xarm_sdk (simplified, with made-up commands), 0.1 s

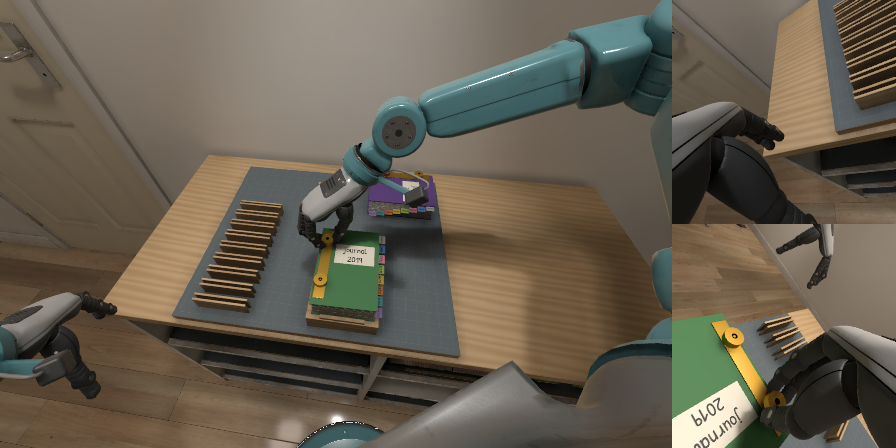R 447 -130 120, 1 0 -100, 16 99 0, 13, tips 15 32 125, 23 59 126, 6 60 125. L 411 237 102, -8 0 -100, -100 0 8, 96, tips 15 12 123, 21 -106 124, 4 -106 125. Base. Head -23 50. Camera 176 -30 508, 59 -25 -77, -39 -92 0
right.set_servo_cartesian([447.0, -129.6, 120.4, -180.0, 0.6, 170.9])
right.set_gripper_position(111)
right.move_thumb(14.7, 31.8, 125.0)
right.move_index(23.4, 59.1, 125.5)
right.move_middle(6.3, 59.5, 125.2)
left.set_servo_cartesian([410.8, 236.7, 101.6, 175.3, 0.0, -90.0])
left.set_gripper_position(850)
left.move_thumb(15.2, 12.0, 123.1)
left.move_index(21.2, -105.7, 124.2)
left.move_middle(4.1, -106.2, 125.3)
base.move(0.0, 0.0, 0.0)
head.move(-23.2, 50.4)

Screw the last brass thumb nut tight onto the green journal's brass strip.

right.set_servo_cartesian([446.2, -129.5, 120.5, -180.0, 0.6, 161.4])
right.set_gripper_position(0)
right.move_thumb(17.4, 46.0, 120.9)
right.move_index(21.7, 50.9, 122.6)
right.move_middle(6.0, 53.2, 122.4)
left.set_servo_cartesian([410.8, 236.7, 101.6, 175.3, 0.1, -90.0])
base.move(-0.1, -0.2, 0.0)
head.move(-23.1, 50.4)
